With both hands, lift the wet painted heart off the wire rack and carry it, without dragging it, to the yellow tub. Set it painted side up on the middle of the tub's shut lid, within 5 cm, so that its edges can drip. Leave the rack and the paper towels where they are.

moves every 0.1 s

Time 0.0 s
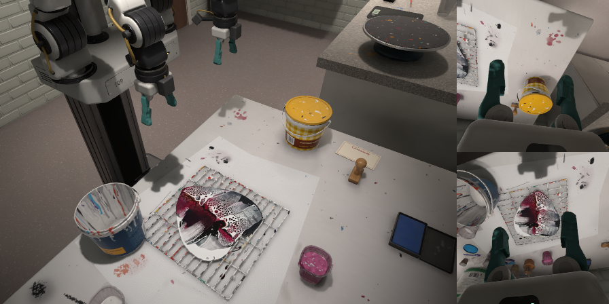C544 R461613398500600500555500584072e407523441 L499614470500600500555500584072e450521516

R499499501 L499499501
R500502497499496500500 L499499497500504499500
R501505492497489501500 L500499490500511498500
R503510485496481502500 L500500482500520496500
R504515480495474503500 L501501475500526495500
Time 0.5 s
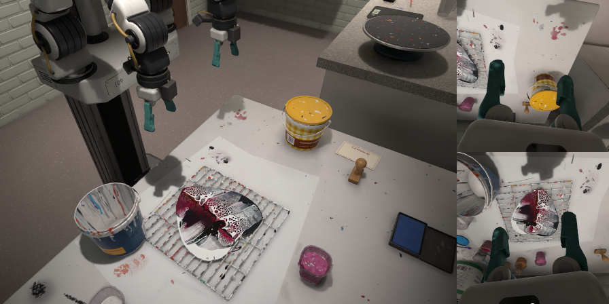C544 R462615394498600496539504592072e409523439 L499615465503600500569498572072e451522515

R505519477495469503500 L501502470500532493500
R506521475494464503500 L502503466500536491500
R507522474494462502500 L501504464500538489500
R508523475495461502483 L501505464500539488500
R508523477496462502500 L501506463499539486500
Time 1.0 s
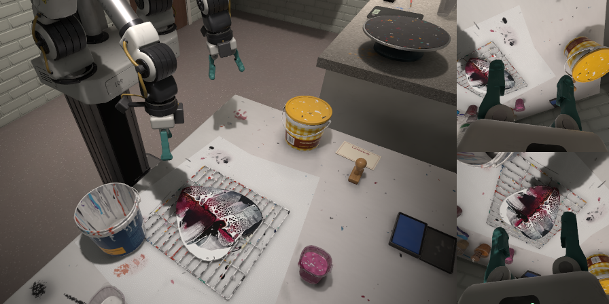C544 R465627381499599487478512597072e417529431 L500617448518598494597483518072e454524508

R509523478496462502500 L502507463498538485500
R510522479496462501500 L502509463498538484500
R510522480496462500500 L502510464499537484500
R510521480496463499500 L501511463498537482500
R511520481496464498500 L501512463498536481500
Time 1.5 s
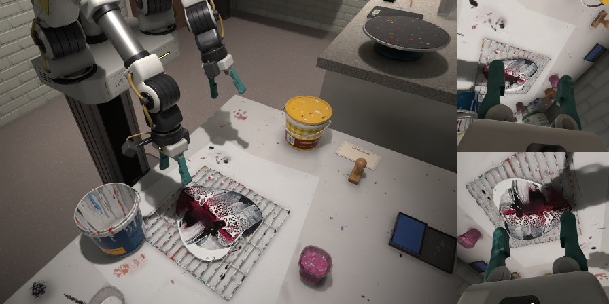C544 R471638371507598483425516564062e421536421 L502622429535590475581458460072e457528500

R511518482495465497500 L501513464498536480500
R512517483494466496500 L502514464498535479500
R511513484494469496500 L501513468498532481500
R509509487495476496500 L500511475498525484500
R507506490495480496500 L500511480499521487500
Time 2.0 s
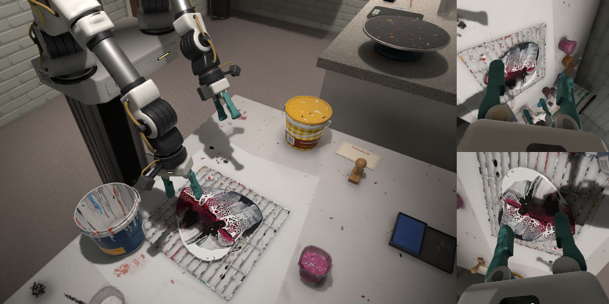C544 R476646363521596482405524519055e419543410 L502629413541578453535438429072e452534487

R506506491495481496500 L500511481499520487500e445530459
R508506487493478495500 L501512476499523483500
R510506483491474494500 L501511467498528477500
R510505480488473493500 L501513463498531473500
R510503480487474492500 L501516464498531472500
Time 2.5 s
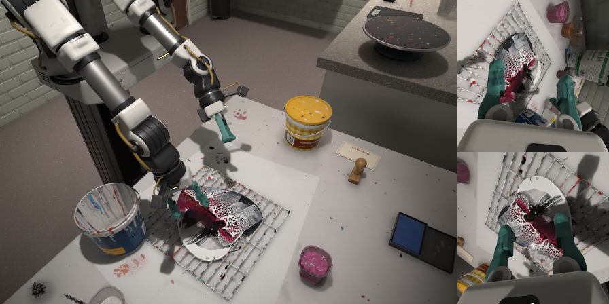C544 R480649355537591480408532476055e414549401 L502637398539564434480436426072e428556468

R508500481487477492500 L501517469498528474500
R506498482488480493500 L501516474498522478500
R504497485489485494500 L500514479498513487500
R503497488490488495500 L501511484499505494500
R501497493 L501506492
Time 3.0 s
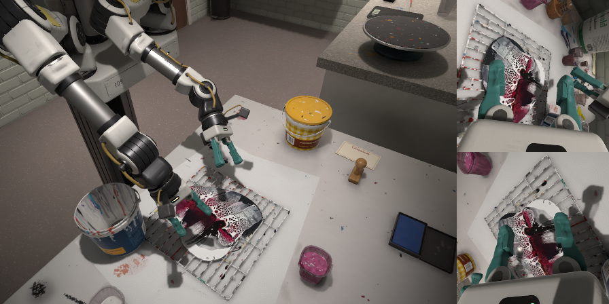C544 R483649346552583477423533445055e405557393 L502645386535554424447445436072e424579461

L501502498499500500500
hold
hold
hold
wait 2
R500498503 L500497502
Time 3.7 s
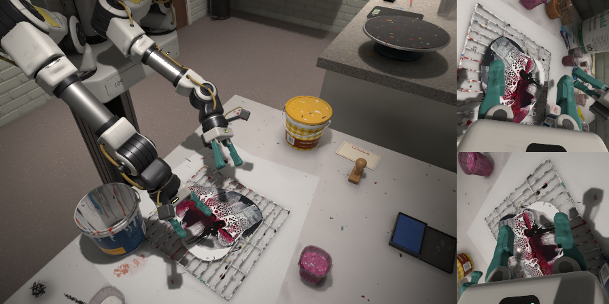C544 R483648346552582477423533445055e404557393 L502645386535554423447444437072e424580461

hold
hold
hold
L499500502
R499504501e497508498 L499504502e500506500
R499511501e497516498 L500511502e500514500
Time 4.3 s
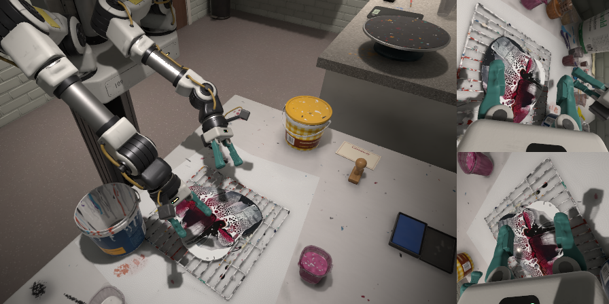C544 R483650346552582477424533444055e404558393 L502646386535554423447444437072e424581461

R500520501e498523498 L500520501e501522500
R500525501e501526498 L500526501e501527499
R500526501e501526498 L500527501e501527499
R499523502e501524499 L500523501e501524500
R499522502e500524500 L499521501e501522500
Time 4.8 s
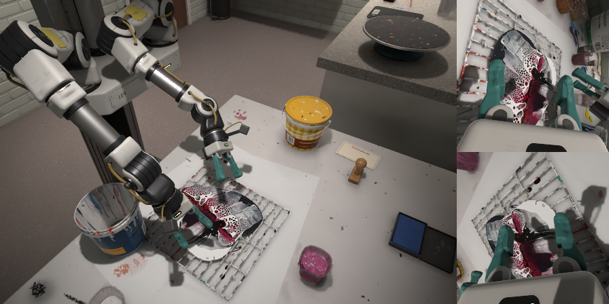C544 R483662346552582477423533445055e404569392 L502659386535554423447444437072e424592461

R500520502e500523500 L499519502e500522500
R500515501e499520501 L500515502e500518500
R500507501e498512501 L500508501
hold
hold
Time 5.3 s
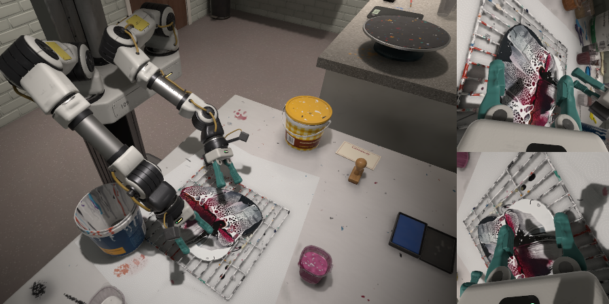C544 R483667346552582477423533445055e404576393 L502664386535553423447444437072e424599461

hold
hold
R500505501 L500505501
R501511501 L500511502
R501515501 L500516502
R501515501 L500516501
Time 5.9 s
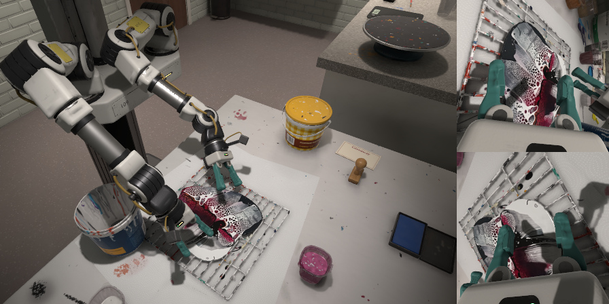C544 R483671346552582477423533445055e405579392 L502668386535554423447444437072e424602460

R501512501 L500514501
R500510502 L500510501
R500506502 L499506500
R501503503 L498504500
R502501503 L498502499
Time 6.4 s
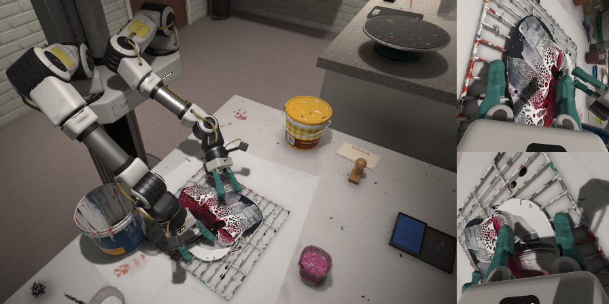C544 R484676347552582477423533445055e406582391 L502673386535553423447444437072e425606460

R502500504 L498501499
R502500504 L498500498
R502499505 L497500497
R502498505 L497499496
R502497505500499500500 L497497496
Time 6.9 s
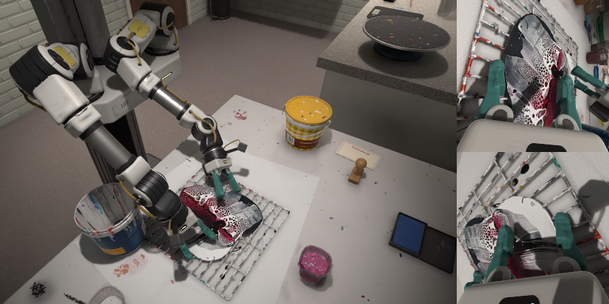C544 R484676348552582476423532445056e408581391 L502673385536554424447445436072e425606460

R503493505 L496493496
R503488506 L496488496
R502482506 L496481497
R502479506 L496477497
R503479505 L496478496
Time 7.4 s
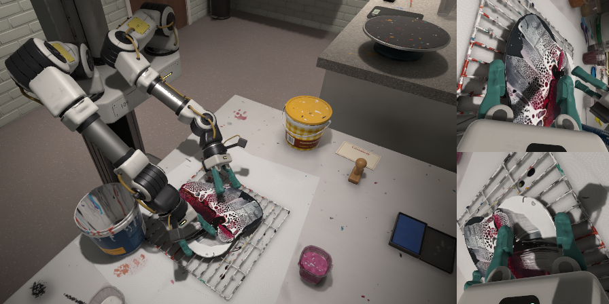C544 R484670348552582476424532444057e406577393 L502668385536554424447445435072e424601461

R503484505 L497483496
R503490505 L497489496
hold
hold
hold
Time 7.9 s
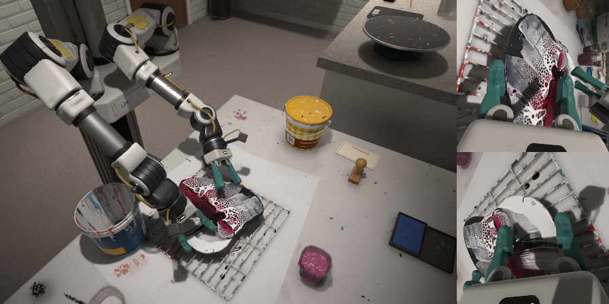C544 R484667348552582476424531444057e405575393 L502664385536554424447445435072e424598461

R504494507 L497494498
R506490509 L499490500
R509484512 L502484503
R512481515 L505480507
R517477521 L510476512
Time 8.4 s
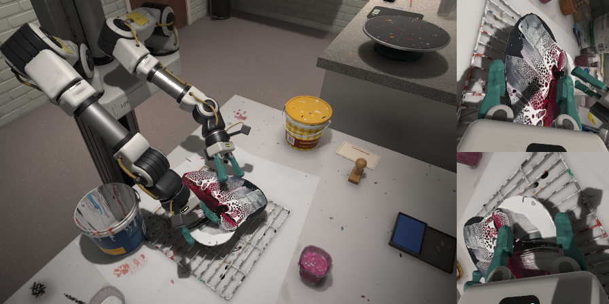C544 R487661350552582476424532444057e406572396 L504658388536554424447445435072e424595461

R521474525 L514474516
R525471530 L519471521
R529469534 L523468525
R532469537 L525468527
R532470538 L526470529e515485503
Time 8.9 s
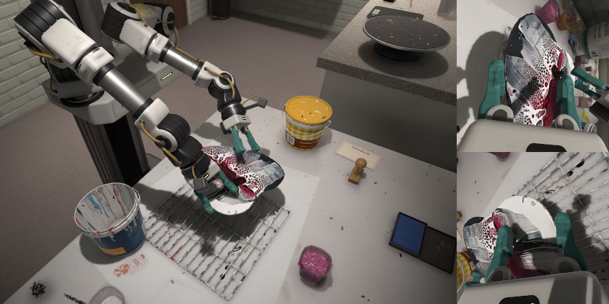C544 R499647363551582476423531444057e412563405 L516644401536554424447445435072e429585463

R533474539501499499500 L528474530
R535478541 L529478531498500501500
R537482543501498499500 L531482533
R537486544 L531487534499499501500
R537491544501498499500 L532491534
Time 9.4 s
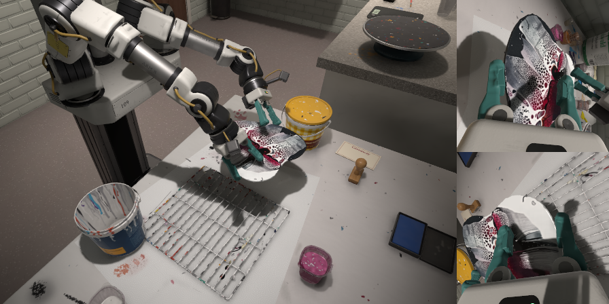C544 R515639381552582477425531442057e421559414 L532636418538554425449445434072e438580464

R537495545501497499500 L532495534499499500500
R538497546501497499500 L533497535498499500500
R538497546501497499500 L533499535498499501500e533507502
R537498546501497499500 L533499535498499501500e535508503
R537498545 L532499534e535508505
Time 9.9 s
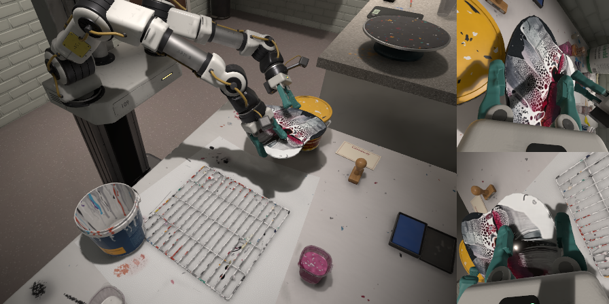C544 R532639399552583479427531439057e433563422 L550636436541554426451445433072e453581465

R537498545501498499500 L533498535498499501500
R537498545501497499500 L533499535498499501500
R536498546 L533498535
R535498545501498498500 L532498534499499500500
R532498541 L528499530
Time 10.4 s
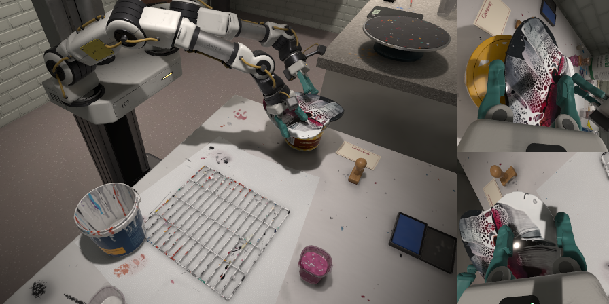C544 R549639418553583481429531437057e445572430 L567636455543554428453445431072e471584471

R528498536 L524499526
R523498530 L519498520
R519498525501499499500 L514498515
R514498519 L509498510
R509498515 L506499505
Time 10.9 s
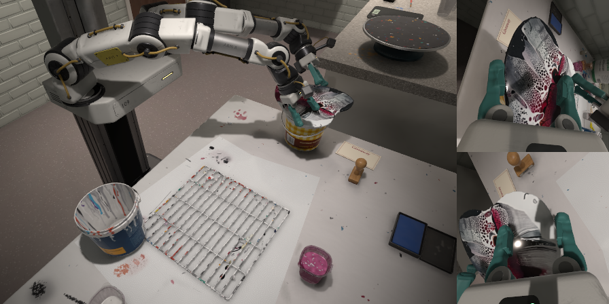C544 R559639428553583481430530436057e453582438 L577636465543554428453445431072e482587477

R504498510 L502499500
R502498507
L496498495
hold
hold
R499503505 L496504495498501501500
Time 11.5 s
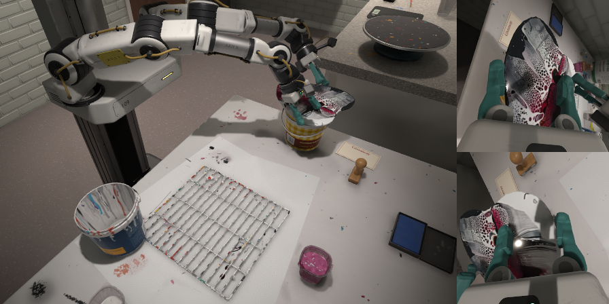C544 R560639429553582481430531436057e454584439 L578636466543554428453446431072e483587478

R500509505 L496509495
R500513505502500499500 L497513494
R500513505 L497513494
R500510505 L497510494
R500506505 L496506495
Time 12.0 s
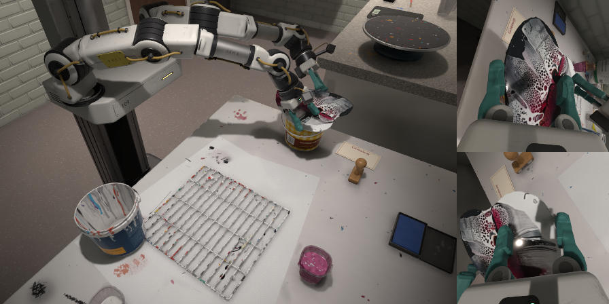C544 R560644429553583481430531436058e454586439 L578641466543554428453445431072e484590478

R500502505 L496502495
hold
L496499494
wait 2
R499498503 L498499496
R497498500 L499499499
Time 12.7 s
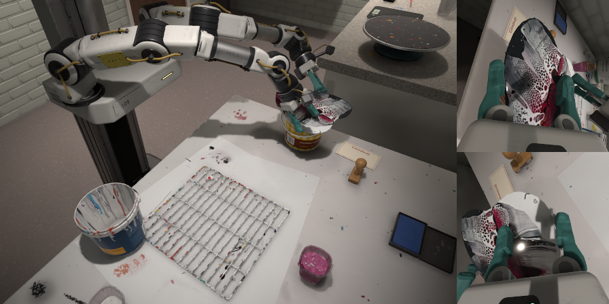C544 R560645429553582481430531436057e454587439 L578642466543554428453445431072e484590478

R493498497 L499499504
R489497493501500499516 L499497509
R483491489 L498492516
R477484489 L494484520e501495503
R468474492e476462487 L486474523
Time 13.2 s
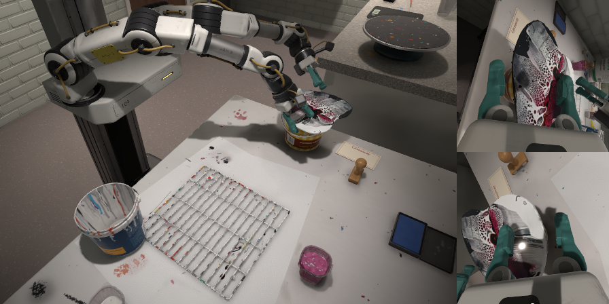C544 R554643426554582482430533436055e450577435 L577640472542553427453444432072e486589480

R461466494 L478465525
R457462496 L473462526
R456464499 L470463526
R464472500 L475472520
R474481500 L481481514
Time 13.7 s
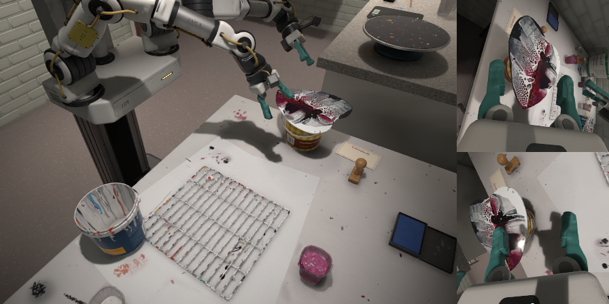C544 R535627425555582482430533436072e433557433 L566624484543553427453444432072e479578479

R487491500 L490491507
hold
hold
hold
R498499500
hold
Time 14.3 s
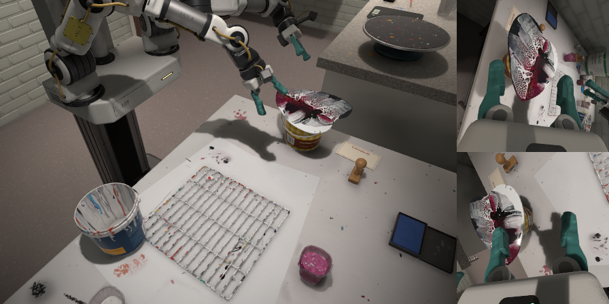C544 R532625425554582482430532436072e430554433 L563622486542553427453444432072e478577479

hold
L498499499
hold
L498498499
hold
hold
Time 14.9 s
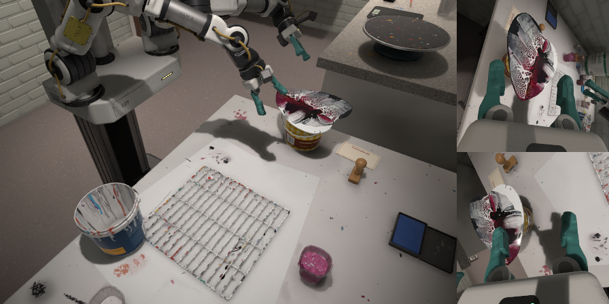C544 R532625425554582482430532436072e430554433 L563622485542553427453444432072e478577479

hold
hold
hold
hold
hold
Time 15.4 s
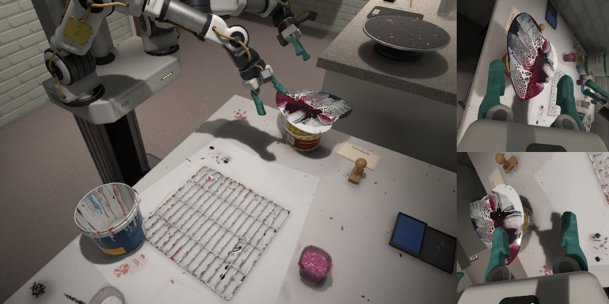C544 R532625425554582482430532436072e430554433 L563622485542553427453444432072e478577479

hold
hold
hold
hold
hold
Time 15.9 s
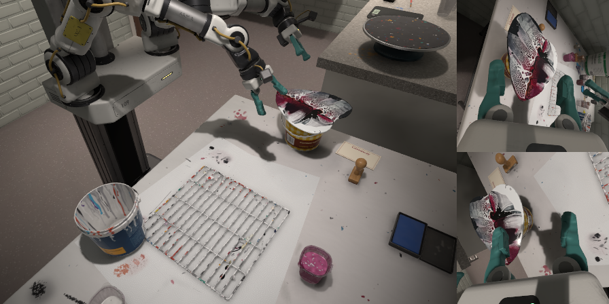C544 R532625425554582482430532436072e430554433 L563622485542553427453444432072e478577479

done
